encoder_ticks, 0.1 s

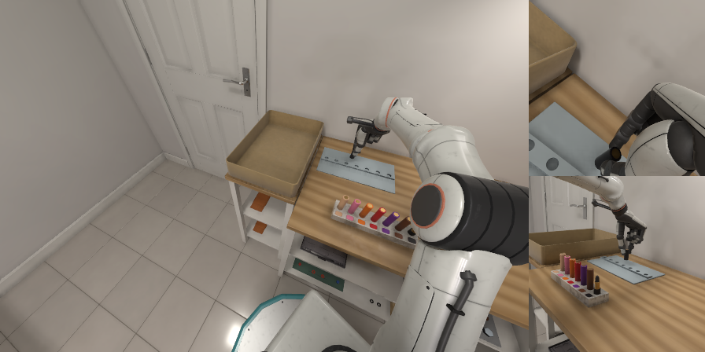R joints -28 35 70 -12 44 -10, 739 379 71, 0 0 -100, 89 45 -1, 5, tips 22 48 176, 22 84 178, 9 64 89, -15 61 80, -31 59 72. Torso joints 347. Base. Camera -3 215 611, 46 47 -75, 72 -70 0
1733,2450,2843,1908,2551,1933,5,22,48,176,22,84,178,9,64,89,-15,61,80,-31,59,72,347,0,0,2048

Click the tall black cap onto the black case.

1759,2366,2957,1944,2519,1900,0,23,63,172,24,70,173,9,64,89,-15,62,79,-30,59,72,347,0,0,2048
